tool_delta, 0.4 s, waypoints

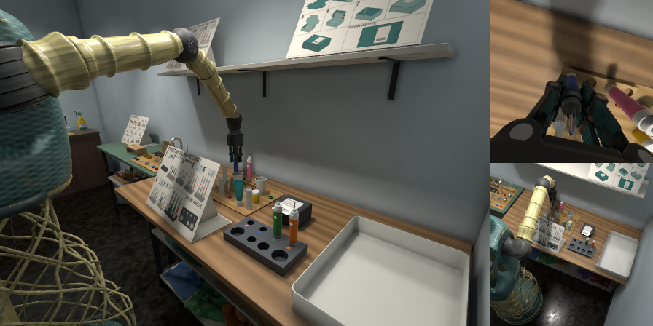R -61 406 1262, 1 100 1, 69 0 -73, 25. Base. Camera 1335, -1 32 95, 100 2 0

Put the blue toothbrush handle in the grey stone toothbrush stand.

R490527444500500500475 B500500500
